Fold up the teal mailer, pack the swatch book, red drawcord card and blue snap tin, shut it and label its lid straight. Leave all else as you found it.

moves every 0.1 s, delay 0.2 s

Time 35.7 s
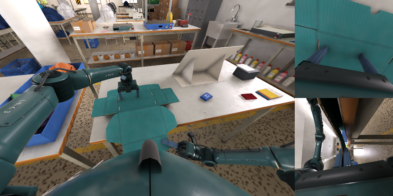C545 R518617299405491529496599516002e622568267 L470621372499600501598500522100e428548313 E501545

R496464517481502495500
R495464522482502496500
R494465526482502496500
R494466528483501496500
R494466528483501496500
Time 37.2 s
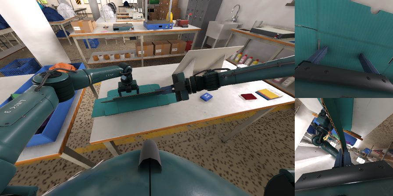C545 R509572336408538510517562424003e605508289 L470621372499600501598500522100e428548313 E501545

R496505532484502494500e474504518
R497508530486502495500e476508517
R499511521491502496500e485507511
hold
hold
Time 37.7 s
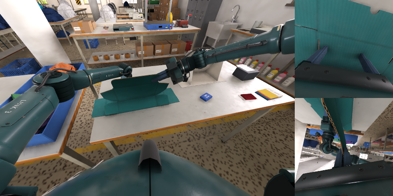C545 R506567351411545497521535409002e589505299 L470621373499600501598500522100e428549313 E501545

hold
hold
R508509485505502499500e525503488
R512506464509502500500e547506475
R514502453497502498500e542502473
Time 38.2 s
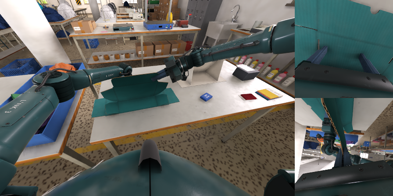C545 R505567352411546496521533408002e592506298 L470621372499600501598500522100e429548313 E501545

R513499454478501495500e523496481
R510503462461501492500e507499494
R508507469451501490500e498511508
R506510478446501489500e494526518
R504512485445501489500e492538523
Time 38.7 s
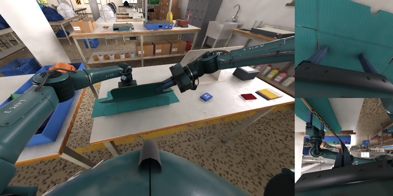C545 R510567331414550488521513403003e603506290 L470621372499600501598500522100e428548313 E501545

R502513491445502489500e490547524
R501513495452502491500e489544520
R501508495484502498500
R502503492520502505500
R502499490539502509500
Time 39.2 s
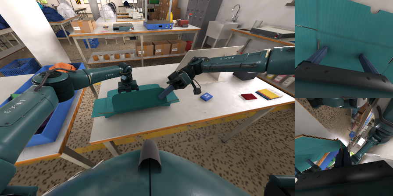C545 R512573322425533443515425436003e598524300 L470621372499600501598500522100e428548312 E501545

R503500491542501509500
R502500491542501509500
R502501492539501508500
R501500495525501505500
R501500500510501502500
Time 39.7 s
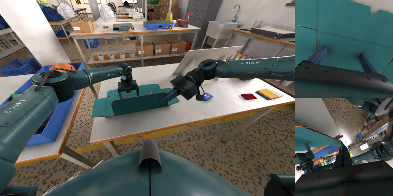C545 R513572317418549471522479405003e613522288 L470621372499600501598500522100e428548313 E501545

R500501502
hold
R500502502499501500540
R500501502499501500540
R500501503499501500540
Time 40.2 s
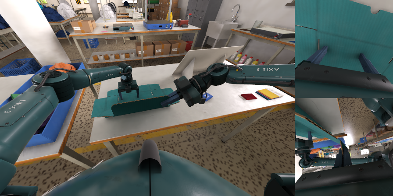C545 R514572315415550482522503403002e618523282 L470621372499600501598500521100e428548313 E501545

R500501501500501500540
R500501501500501500540
hold
hold
hold
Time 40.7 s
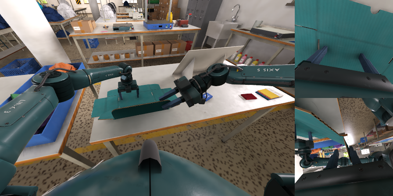C545 R514572315415550483521502402038e618523282 L470621372499600501598500522100e428548313 E501545

hold
hold
R502499502
R517491507499500499500
R532484515499500497500
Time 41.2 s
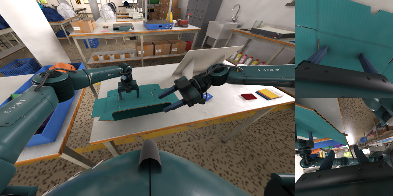C545 R514572316415550483521502402060e618523282 L470621372499600501598500522100e428548313 E501545

R534487528500501492500
R527496541500502486500
R520503549500503482500e476477521
R516506552500503480500e468476526
R513510552500503479500
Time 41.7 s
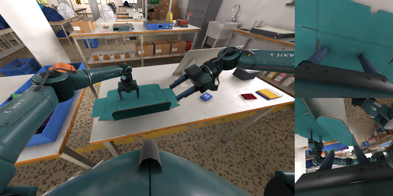C545 R528567329422561485519499402060e618519280 L470621372499600501598500521100e428548313 E501545

R510516551501504477500e461491532
R502527545501505476500e458497532
R494537537501504476500e455504532
R487544528501504477500e453507530
R482547520501504478500e455512526
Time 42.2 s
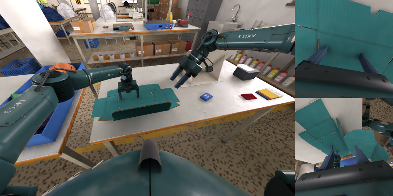C545 R532575353451586490511494401060e600511295 L470621372499600501598500522100e428548313 E501545

R480548515501504479500e454518524
R479548514501503480500e453526522
R479547514501503480500e449530519
R481544513501503481500e450533514
R487529508500502488500
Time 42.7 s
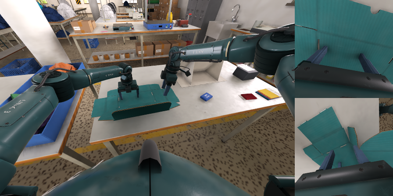C545 R523601363489599493501493400060e571523310 L470621372499600501598501521100e428548313 E501545

hold
hold
R500502500501500500500
hold
hold
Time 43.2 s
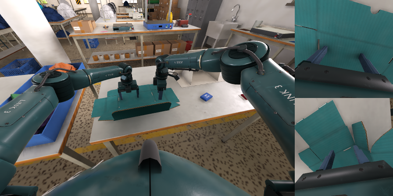C545 R520608365500600493498493400060e562529312 L470621372499600501598500522100e428548313 E501545

hold
hold
R499502502
R498502502
hold
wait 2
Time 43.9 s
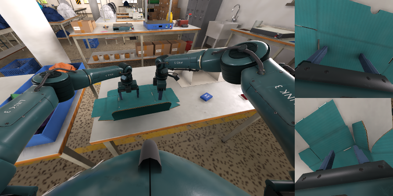C545 R519608365500600494498494400060e562529312 L470621372499600501598500521100e428548313 E501545

hold
L501513496 B501499501
L502513495 B502499503
L503513493499501499500 B504498504
L504513492499501499500 B506498505
L504513490499502499500 B507497506
L505513490 B508497508
L506513489499502499500 B510496509
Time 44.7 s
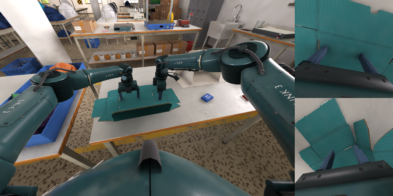C545 R519608365500600494498494400060e562529313 L471621370499600501598500520100e427548313 E501545

L506513487499502499500 B511496510
L506513486499502499500 B512496511
L507513486499503499500 B513495512
L507513485 B514495512
L507513484498503499500 B514494513
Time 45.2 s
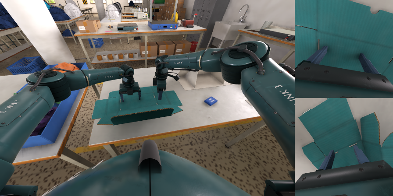C545 R519608365500600494498494400060e562529312 L473621366499600501599500517100e425547312 E501545

L507513484499503499500 B515494514
L507513483499503499500 B515494514
L507513483499503499500 B516494514
L507513483498503499500 B516494515
L507513482499503500500 B516494515
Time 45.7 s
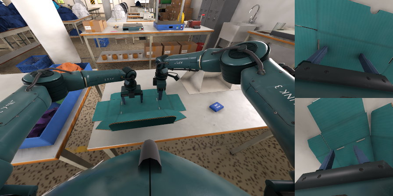C545 R519608365500600494498494400060e562529312 L477621360499600501599500512100e423547312 E501545

L507513482499503500500 B516494515
L506513482499503499500 B516494514
L506513483498503499500 B516494514
L506513483499503500500 B515495514
L505513484499503500500 B515495514
